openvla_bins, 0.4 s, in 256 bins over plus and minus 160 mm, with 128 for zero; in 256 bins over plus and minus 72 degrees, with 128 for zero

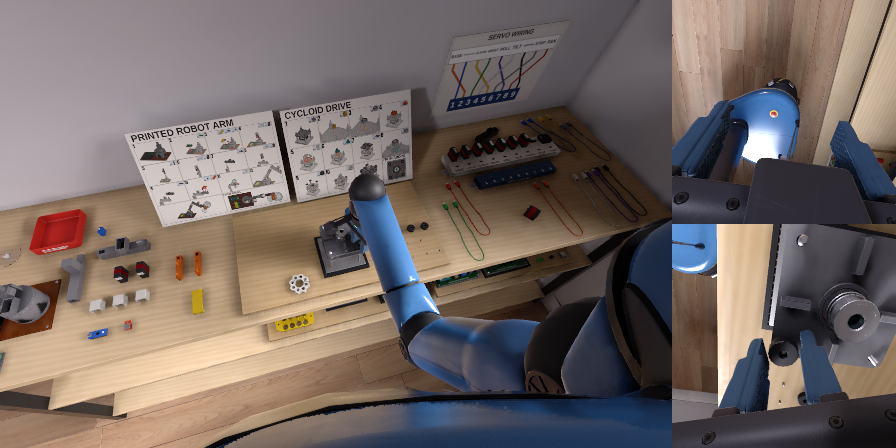R 66 51 893, 0 55 84, -57 -69 45, 30. L -548 525 548, -1 55 84, -18 -82 54, 94. Base. Head -15 57. Camera 1758, 0 -55 -84

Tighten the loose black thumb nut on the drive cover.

128 128 128 128 82 58 83 128 128 128 128 128 128 255 128 128 128 128 128
